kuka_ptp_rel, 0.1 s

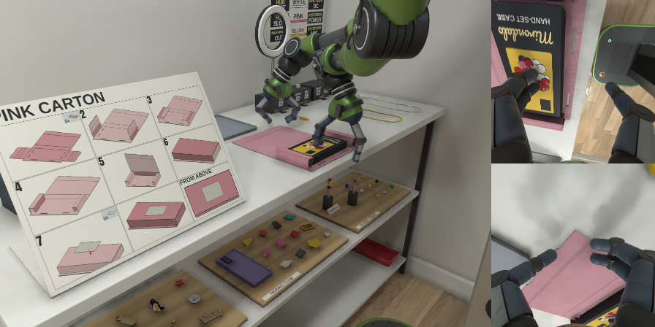R joints 1 25 43 34 -46 118, 624 -194 19, -5 -5 -100, -74 -67 7, 44, tips 0 -31 129, 12 30 130, -12 30 130. L joints -45 10 68 22 -103 42, 346 -82 32, 12 0 -99, -99 5 -12, 101, tips 0 59 145, 12 -59 146, -12 -59 146. Torso joints 807. Base. Camera -123 840 429, 60 -69 -40, -76 -65 0

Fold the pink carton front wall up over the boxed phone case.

R: PTP_REL {A1 0.01, A2 0.14, A3 -0.26, A4 0.06, A5 0.07, A6 -0.08}
R: GRIP(44.2)
L: PTP_REL {A1 0.05, A2 0.06, A3 -0.12, A4 -0.01, A5 0.01, A6 -0.06}
L: GRIP(100.0)
